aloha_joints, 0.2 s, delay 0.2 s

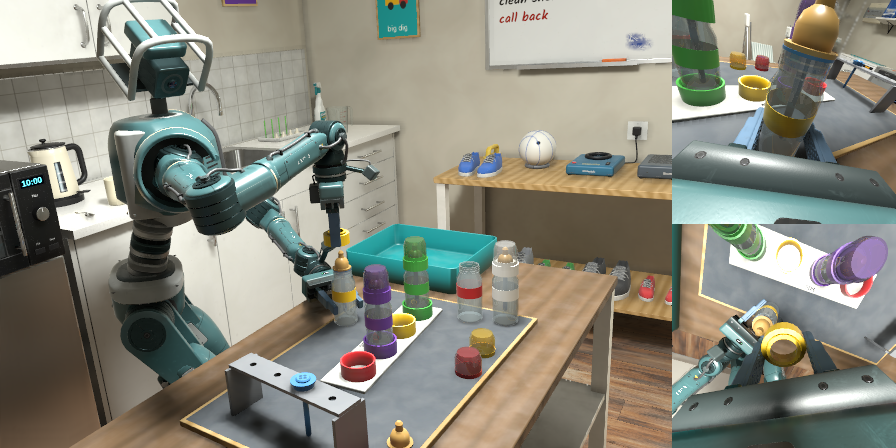R joints 69 84 -56 122 95 -102 -126, 344 -370 1028, 0 0 -100, -27 -96 0, 53. L joints 45 -12 -91 64 -33 -2 -100, 362 -339 856, 19 -96 -19, -98 -20 2, 51. Torso joints 402. Base. Camera 50 -1553 1421, 23 93 -29, 96 -26 -8
[0.785, -0.204, -1.593, 1.121, -0.574, -0.033, -1.737, 0.46, 1.209, 1.459, -0.981, 2.132, 1.656, -1.787, -2.203, 0.48, 0.402, 0.000, 0.000, 0.000]

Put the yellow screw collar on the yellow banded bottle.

[0.787, -0.203, -1.595, 1.122, -0.572, -0.034, -1.735, 0.42, 1.233, 1.321, -1.049, 2.140, 1.598, -1.781, -2.434, 0.43, 0.402, 0.000, 0.000, 0.000]
